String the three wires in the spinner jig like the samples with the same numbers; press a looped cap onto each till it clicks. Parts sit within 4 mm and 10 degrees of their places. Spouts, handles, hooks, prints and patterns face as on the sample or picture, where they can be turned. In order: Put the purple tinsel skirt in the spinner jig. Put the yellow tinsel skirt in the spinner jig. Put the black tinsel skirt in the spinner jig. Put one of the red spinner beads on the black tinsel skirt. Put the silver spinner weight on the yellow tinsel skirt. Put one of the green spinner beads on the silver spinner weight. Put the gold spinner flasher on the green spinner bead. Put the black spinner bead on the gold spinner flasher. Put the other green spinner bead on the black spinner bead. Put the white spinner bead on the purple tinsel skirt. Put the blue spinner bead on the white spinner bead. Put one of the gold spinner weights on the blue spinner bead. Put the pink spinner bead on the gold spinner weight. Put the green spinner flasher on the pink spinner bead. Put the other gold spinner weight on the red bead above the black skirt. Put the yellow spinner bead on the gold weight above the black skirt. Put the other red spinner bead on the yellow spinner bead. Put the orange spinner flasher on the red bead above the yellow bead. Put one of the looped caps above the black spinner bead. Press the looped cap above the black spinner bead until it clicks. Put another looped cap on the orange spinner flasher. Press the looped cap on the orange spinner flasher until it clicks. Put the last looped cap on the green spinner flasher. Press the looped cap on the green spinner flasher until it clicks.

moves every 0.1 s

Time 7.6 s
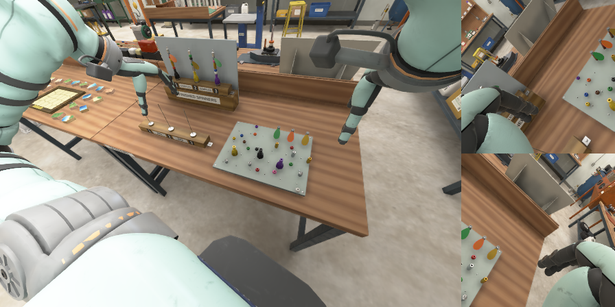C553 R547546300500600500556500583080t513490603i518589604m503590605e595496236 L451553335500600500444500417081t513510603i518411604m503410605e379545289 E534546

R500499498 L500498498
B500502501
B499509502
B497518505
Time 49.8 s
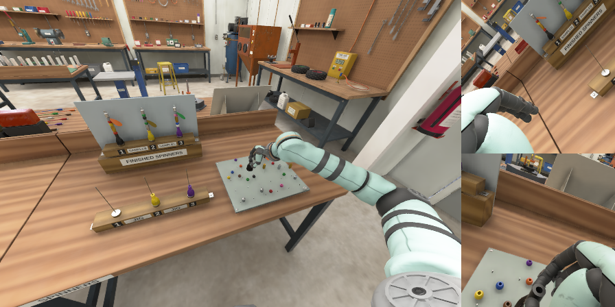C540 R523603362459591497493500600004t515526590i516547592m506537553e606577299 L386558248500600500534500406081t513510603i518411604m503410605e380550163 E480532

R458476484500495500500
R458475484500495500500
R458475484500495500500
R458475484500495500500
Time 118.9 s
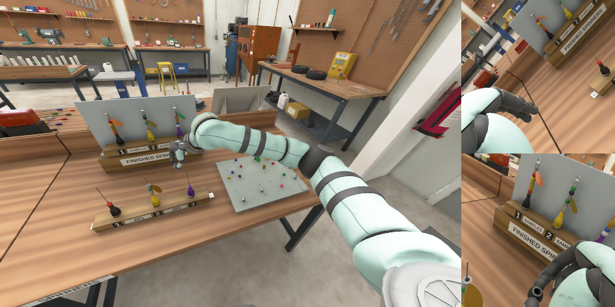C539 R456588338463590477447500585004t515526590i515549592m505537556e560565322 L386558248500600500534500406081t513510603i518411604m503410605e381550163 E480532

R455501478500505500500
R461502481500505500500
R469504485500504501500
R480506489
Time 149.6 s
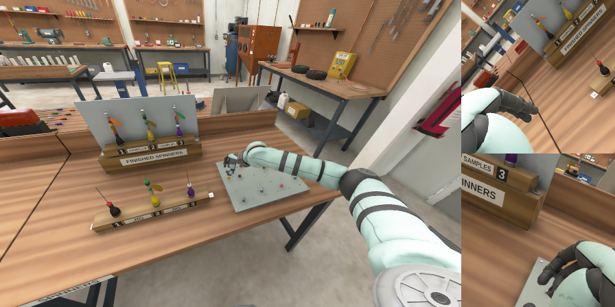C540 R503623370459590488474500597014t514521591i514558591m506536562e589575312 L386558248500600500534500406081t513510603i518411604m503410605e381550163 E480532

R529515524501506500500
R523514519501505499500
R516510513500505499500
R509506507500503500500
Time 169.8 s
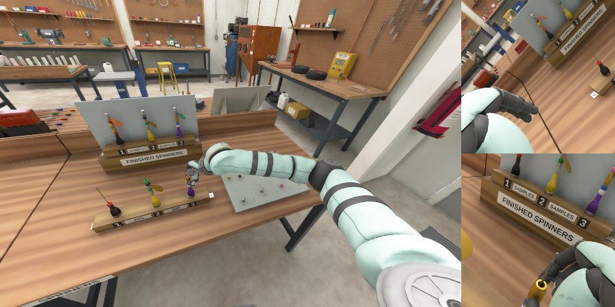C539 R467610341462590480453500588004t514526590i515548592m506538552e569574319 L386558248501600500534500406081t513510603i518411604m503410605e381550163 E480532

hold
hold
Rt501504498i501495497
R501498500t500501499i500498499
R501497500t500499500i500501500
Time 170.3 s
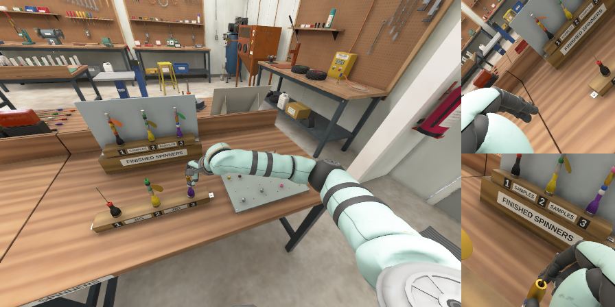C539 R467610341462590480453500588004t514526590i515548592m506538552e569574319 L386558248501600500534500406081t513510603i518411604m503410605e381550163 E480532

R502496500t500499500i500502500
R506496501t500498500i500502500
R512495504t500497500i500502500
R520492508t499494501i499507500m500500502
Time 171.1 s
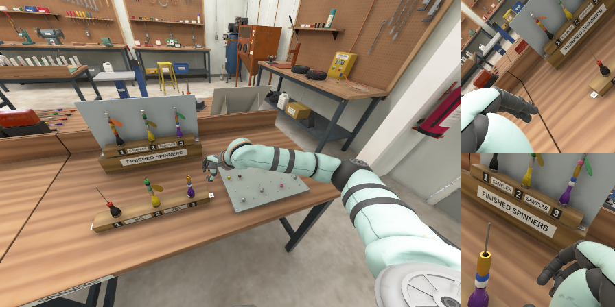C539 R485608347461590482458500591014t514520591i514558592m506537558e585570315 L386558248501600500534500406081t513510603i518411604m503410605e381550163 E480532

R549509508500507500500
R549510507500507499500m500499503
R549509507500507499500
R549509507500507500500e530486480
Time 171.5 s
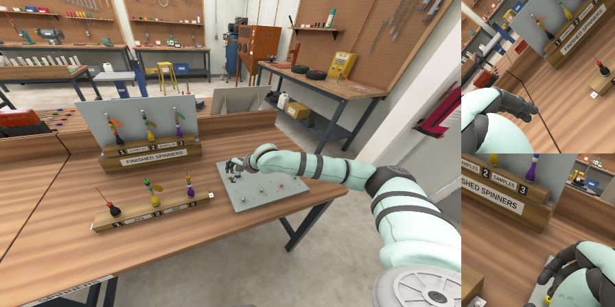C539 R506613351460591487468500595014t514521591i514559592m505536562e601567307 L386558248501600500534500406081t513510603i518411604m503410605e381550163 E480532

R549510507500507500500
R549510507500507500500
R549509508500507500500
R548509508500507499500
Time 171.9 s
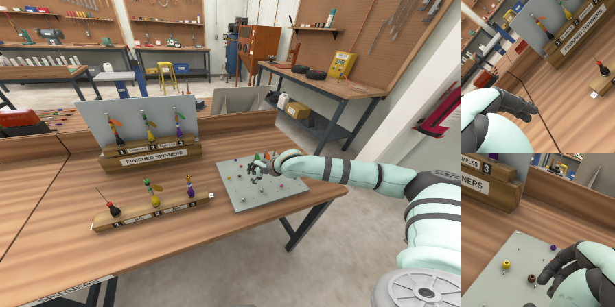C539 R528617355458590491479500598014t514521591i514559592m505536562e613560297 L386558248500600500534500406081t513510603i518411604m503410605e380550163 E480532

R548510507500507499500
R548510507500507500500
R548510507500507500500
R547511507500507500500
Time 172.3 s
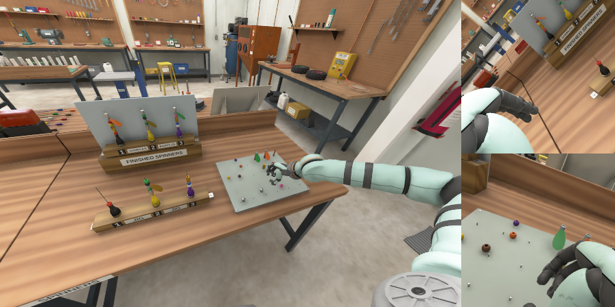C539 R549622358457590496489500599014t514521591i514559592m505536562e619554289 L386558248500600500534500406081t513510603i518411604m503410605e380550163 E480532

R545512506500507499500
R538514505500506499500
R529513504500505500500
R520510503500504500500
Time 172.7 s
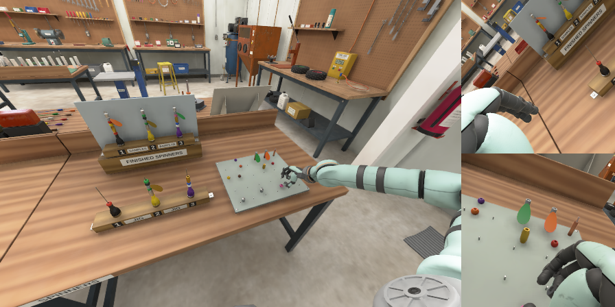C539 R566628361457590499498500600014t514521591i514559592m505536562e621552286 L386558248500600500534500406081t513510603i518411604m503410605e380550163 E480532

R513506501
R506502500
hold
hold
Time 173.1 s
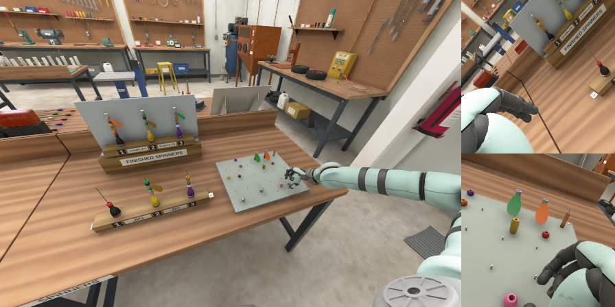C539 R569631362457590500500500600014t514521591i514559592m505536562e621552285 L386558248500600500534500406081t513510603i518411604m503410605e380550163 E480532

R495501499
R491504499
R489508499
R489513499
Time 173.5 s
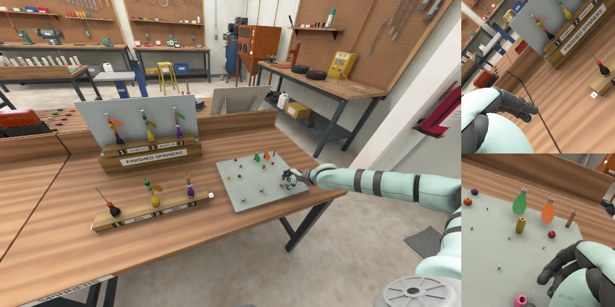C539 R566633362458591500500500600014t514521591i514559592m505536562e621556286 L386558248500600500534500406081t513510603i518411604m503410605e380550163 E480532

R493512499
R498509499
R500504499
hold
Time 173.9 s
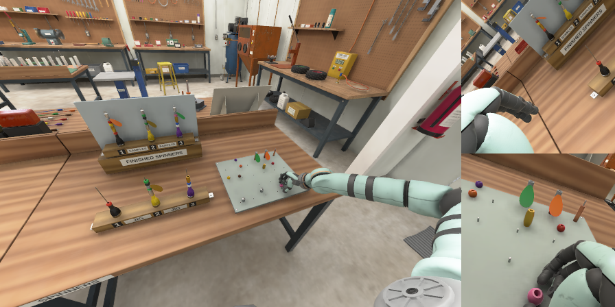C539 R564638361458591500500500600014t514521591i514558592m505536562e620561287 L386558248500600500534500406081t513510603i518411604m503410605e380550163 E480532

hold
Rt501505500i501495500
hold
Ri500495500
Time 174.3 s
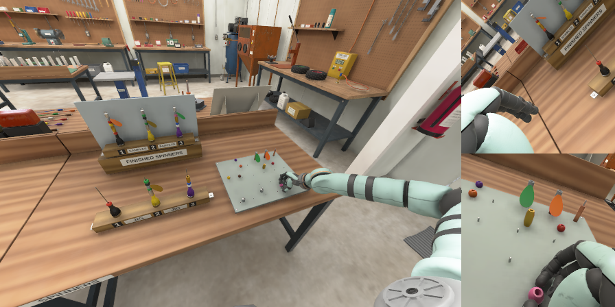C539 R564638361458591500500500600009t514524591i515555592m505536562e620561287 L386558248500600500534500406081t513510603i518411604m503410605e380550163 E480532

Ri500495500
Ri500495500
Rt500501500i501495500
Rt499498499i500499499
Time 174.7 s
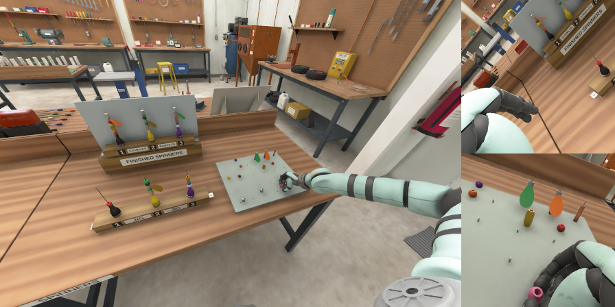C539 R564638362458591500500500600005t515525591i515550592m505536562e620561287 L386558248500600500534500406081t513510603i518411604m503410605e380550163 E480532

Rt500501498i501498498m500500499
Ri500498498m500500497
Rt500503499
Ri500498500m500500497
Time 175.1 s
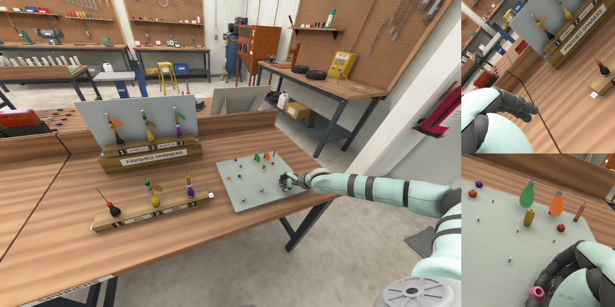C539 R564638362458591500500500600004t514526590i515550591m505536560e620561287 L386558248500600500534500406081t513510603i518411604m503410605e380550163 E480532

Rt500502500m500500497
Rt501502500i501497499
R501496499t501503500i501496499m500500498
R501490499t501503499m500501498
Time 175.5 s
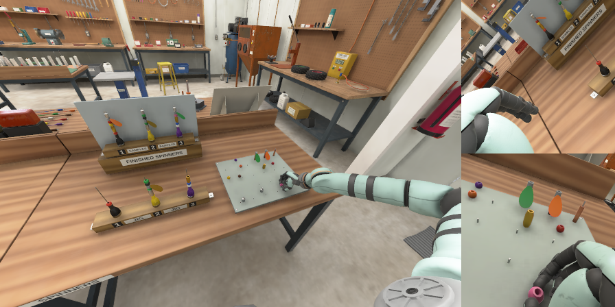C539 R564637361457591500500500600004t515526590i516549592m505536557e620560287 L386558248500600500534500406081t513510603i518411604m503410605e380550163 E480532

R500481499
R499471499
R491466497500499500500
R478465494500497500500
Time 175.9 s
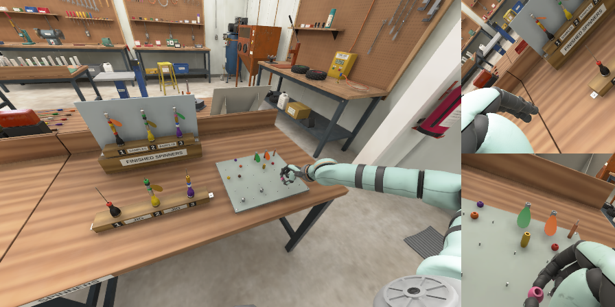C539 R561625361458591500499500600004t515526590i516549592m505537555e621552286 L386558248500600500534500406081t513510603i518411604m503410605e380550163 E480532

R466468492500495500500
R459474491500494500500
R455479490500493500500
R454480490500493501500e488507517
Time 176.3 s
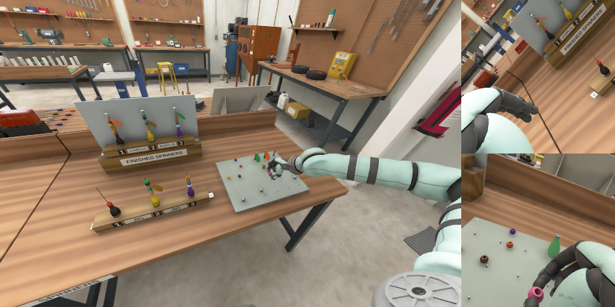C539 R543614357458591496490500599004t515526590i516549592m505537555e619552289 L386558248500600500534500406081t513510603i518411604m503410605e380550163 E480532

R454479490500493501500e487508518
R455479489500493500500
R455480489500494500500
R455479490500494501500
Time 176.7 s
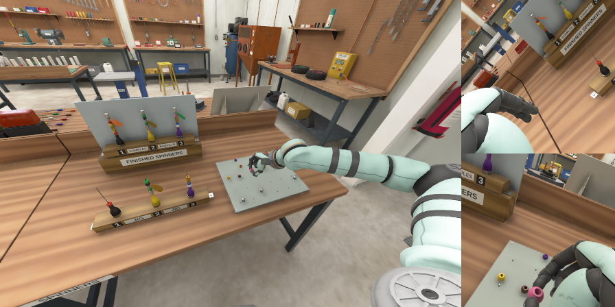C539 R523605353459591492480500598004t515526590i516549592m505537555e612556298 L386558248500600500534500406081t513510603i518411604m503410605e380550163 E480532

R454479490500493501500
R454480490500493501500
R455480490500493501500
R455480490500493500500
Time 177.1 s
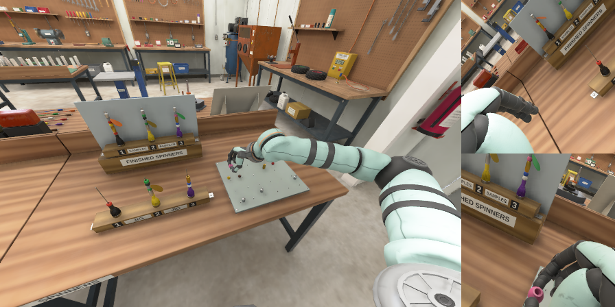C539 R502597348459590487470500595004t515526590i516549592m505537555e601560308 L386558248500600500534500406081t513510603i518411604m503410605e380550163 E480532

R455479490500493500500
R455479490500494501500
R455482490500494501500
R455486490500493501500
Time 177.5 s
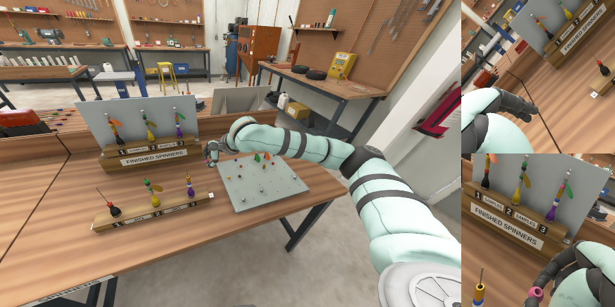C539 R482589344461590483460500592004t515526590i516549592m505537555e584561318 L386558248500600500534500406081t513510603i518411604m503410605e381550163 E480532

R459494490500494501500
R466503492500495501500
R476508494500496501500
R486508496
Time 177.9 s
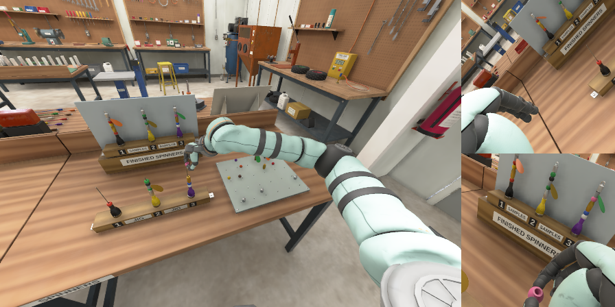C539 R468591341462590480454501589004t515526590i516549592m505537555e570563321 L386558248501600500534500406081t513510603i518411604m503410605e381550163 E480532

R495505498501499500500
hold
R501499499
hold
hold
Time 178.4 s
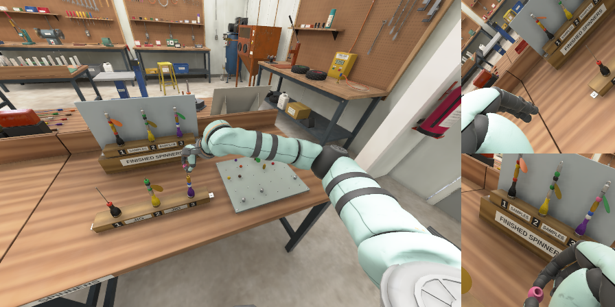C539 R467592341462590480453500588004t515526590i516549592m505537555e568564322 L386558248501600500534500406081t513510603i518411604m503410605e381550163 E480532

hold
hold
R503498500
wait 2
R502499499
hold
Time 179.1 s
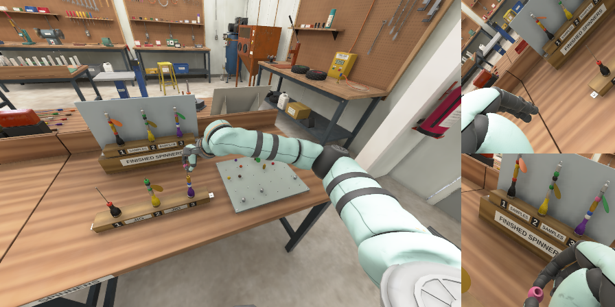C539 R467592341462590480453500588004t515526590i516549592m505537555e569564321 L386558248501600500534500406081t513510603i518411604m503410605e381550163 E480532

hold
R501502500
R501505500
R501505500
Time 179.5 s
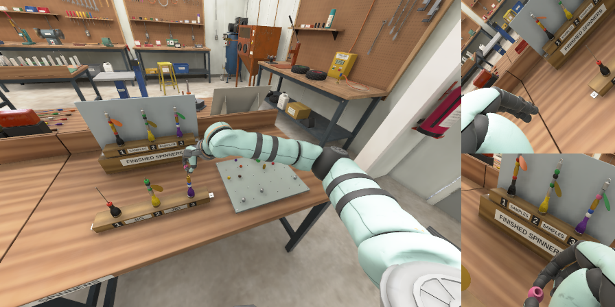C539 R467594341462590480453500588004t515526590i516549592m505537555e569565321 L386558248501600500534500406081t513510603i518411604m503410605e381550163 E480532

R501504500
R501506499
R501509499
R501513499
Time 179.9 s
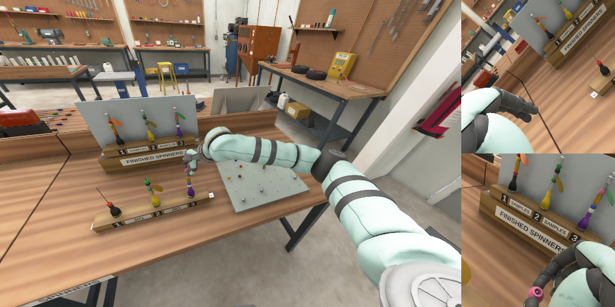C539 R467598341462590480453500588004t515526590i516549592m505537555e569567321 L386558248501600500534500406081t513510603i518411604m503410605e381550163 E480532

R501516498
R502514498
R502509499
R501504499
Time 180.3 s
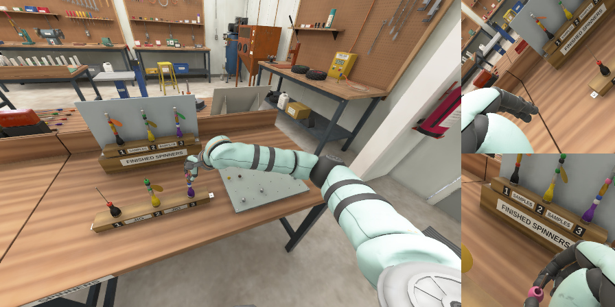C539 R467604341462590480453500588004t515526590i516549592m505537555e569571320 L386558248501600500534500406081t513510603i518411604m503410605e381550163 E480532

hold
hold
Rt501502500
R502497499t500501500i500499499
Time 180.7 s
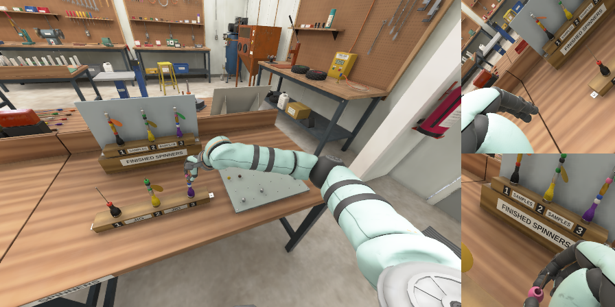C539 R467604341462590480453500588004t515526590i516549592m505537555e569572320 L386558248501600500534500406081t513510603i518411604m503410605e381550163 E480532

Rt500499500i500501500
R502497499t500499500i500501500
R506496502t500498500i500502500
R512494505t500497500i500502500
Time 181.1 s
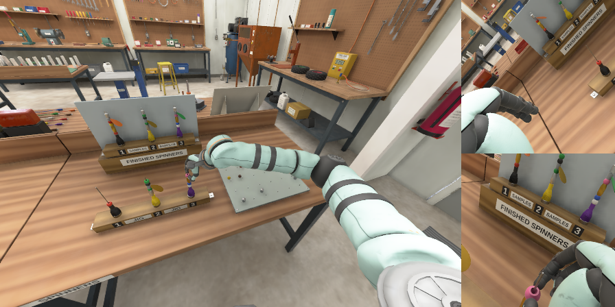C539 R469603342462590480453500588007t515524590i515551592m505537555e570571320 L386558248501600500534500406081t513510603i518411604m503410605e381550163 E480532

R520492510500502500500t499494500i499507499m500500501
R527491516500505500500t499496500m500499504
R532496520500510500500t499499500m500500505
R534502523500515500500m500500505
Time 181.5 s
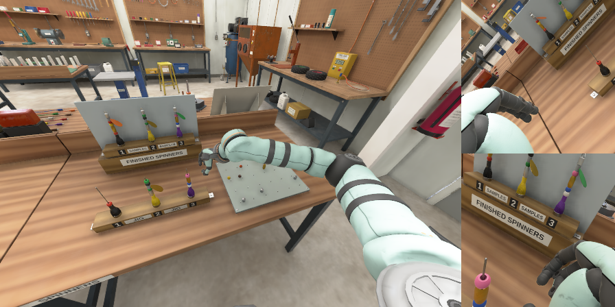C539 R480601350460590484464500593014t514520590i515558592m505537560e578568318 L386558248501600500534500406081t513510603i518411604m503410605e381550163 E480532

R534505525500517500500
R533506525500517500500m500500502
R532506524500518500500
R532506524500518500500
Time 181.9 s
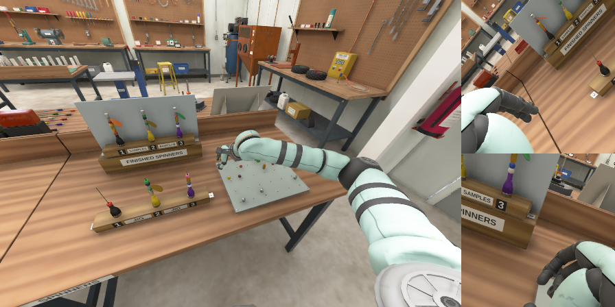C539 R495604361457590495490500599014t514521590i515558592m505537562e586568315 L386558248501600500534500406081t513510603i518411604m503410605e381550163 E480532

R532506525500517500500e510497496
R532507524500517499500
R532506524501518499500
R531506524501518500500
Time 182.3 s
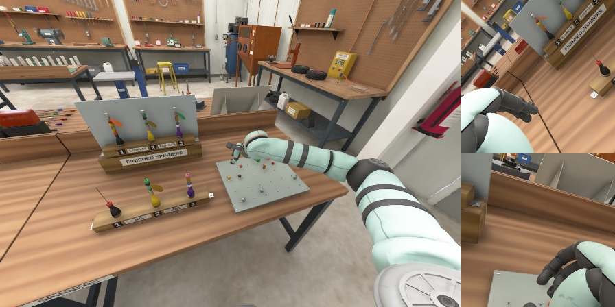C539 R509608373458590507517500599014t514521590i515558592m505537562e590568313 L386558248500600500534500406081t513510603i518411604m503410605e381550163 E480532

R531506525500517500500
R532506525500517499500
R532506524500518499500
R531506524501518500500
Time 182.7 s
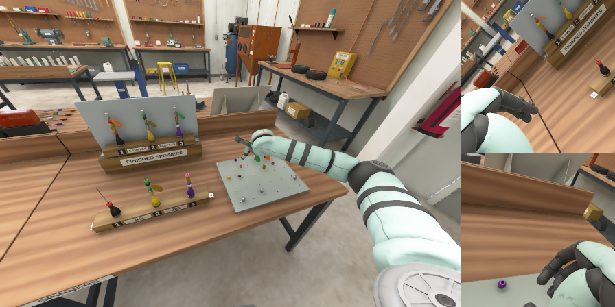C539 R523611385461590517542501591014t514521590i515558592m505537562e591569313 L386558248500600500534500406081t513510603i518411604m503410605e381550163 E480532

R531507524501518500500
R531508524500517499500
R529509523500517499500e491502504
R528510522501517499500
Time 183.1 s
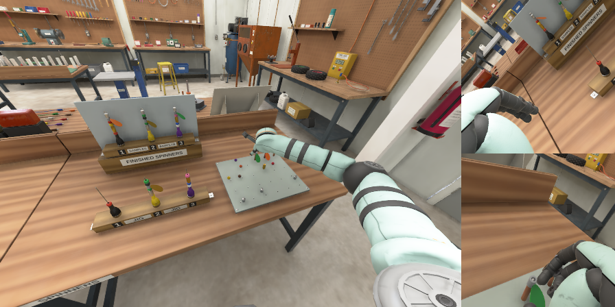C539 R536616396467591527565501576014t514521590i515558592m505537562e589570313 L386558248500600500534500406081t513510603i518411604m503410605e381550163 E480532

R524511518501515499500
R518511514500512500500
R512508509500508500500
R508505505501505500500
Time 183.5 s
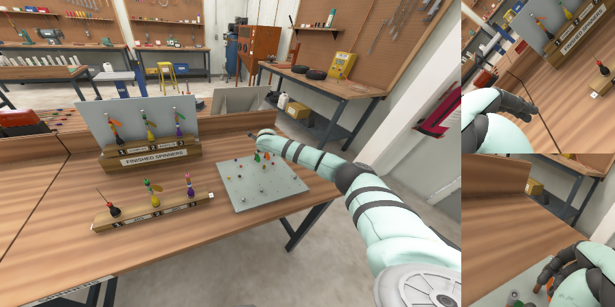C540 R543620402472591532576501565014t514521590i515558592m505537562e585572314 L386558248500600500534500406081t513510603i518411604m503410605e381550163 E480532

R504502502
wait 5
R500498499
hold
hold
hold
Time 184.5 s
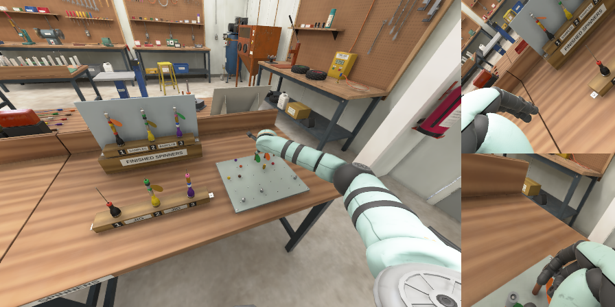C539 R544621402473590533577500564014t514521590i515558592m505537562e585573315 L386558248500600500534500406081t513510603i518411604m503410605e381550163 E480532

R497501503
R495504506
R494509507
R494513507
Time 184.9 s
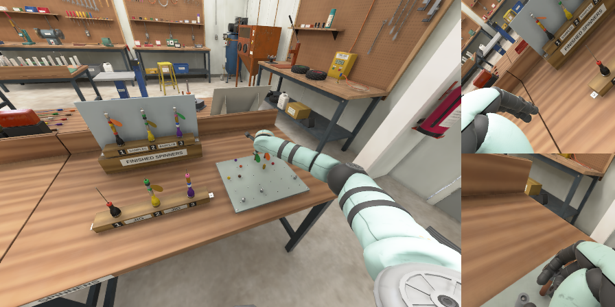C539 R542624405473591532577500564014t514521590i515558592m505537562e581574316 L386558248500600500534500406081t513510603i518411604m503410605e381550163 E480532

R497512504
R500509500
hold
R501500499
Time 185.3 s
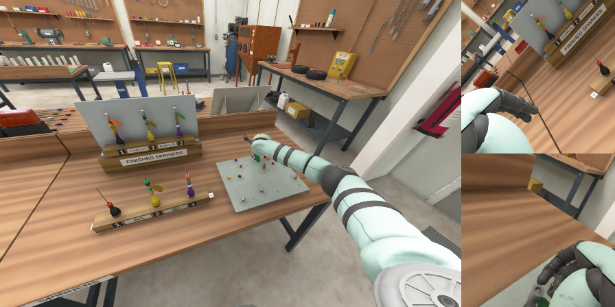C540 R541628406473591532577500564014t514521590i515558592m505537562e578577316 L386558248500600500534500406081t513510603i518411604m503410605e381550163 E480532

hold
hold
Rt501503500i500497500
Rt501505500i500495500
